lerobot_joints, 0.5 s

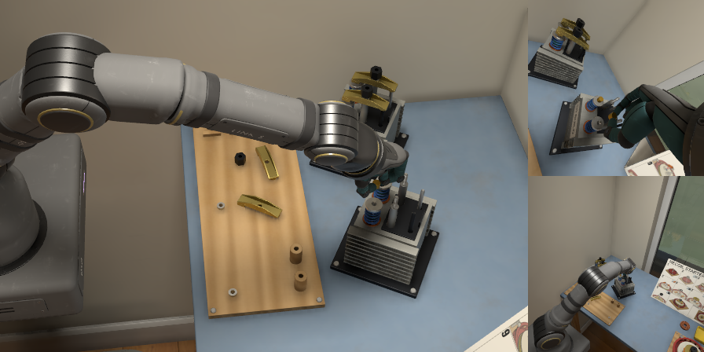R joints 30 39 30 86 6 28 -41, 606 -11 165, 0 0 -100, 90 43 0, 2, tips 14 28 90, 15 47 92, 6 37 57. Torso joints 579. Base. Camera 355 -720 1071, 8 64 -77, 99 -12 0
{"j1.pos": 30.1, "j2.pos": 38.5, "j3.pos": 29.9, "j4.pos": 86.3, "j5.pos": 5.7, "j6.pos": 28.1, "j7.pos": -40.5, "grip.pos": 2, "thumb_x.pos": 14.3, "thumb_y.pos": 27.7, "thumb_z.pos": 90.4, "index_x.pos": 15.4, "index_y.pos": 47.2, "index_z.pos": 91.5, "middle_x.pos": 5.7, "middle_y.pos": 37.2, "middle_z.pos": 56.5, "t1.pos": 579.2, "forward.pos": 0.0, "left.pos": 0.0, "turn_left.pos": 0.0}

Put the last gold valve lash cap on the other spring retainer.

{"j1.pos": 33.8, "j2.pos": 44.4, "j3.pos": 34.4, "j4.pos": 83.6, "j5.pos": 5.6, "j6.pos": 30.2, "j7.pos": -50.4, "grip.pos": 0, "thumb_x.pos": 14.4, "thumb_y.pos": 30.0, "thumb_z.pos": 89.4, "index_x.pos": 15.8, "index_y.pos": 45.0, "index_z.pos": 90.5, "middle_x.pos": 5.7, "middle_y.pos": 37.3, "middle_z.pos": 56.8, "t1.pos": 579.2, "forward.pos": 0.0, "left.pos": 0.0, "turn_left.pos": 0.0}
